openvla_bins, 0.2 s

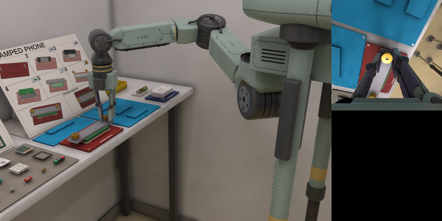R -202 11 1217, 2 93 37, 98 6 -18, 24. Base. Camera 1332, -2 -93 -37

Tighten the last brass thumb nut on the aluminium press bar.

128 128 128 130 213 163 43 128 128 128
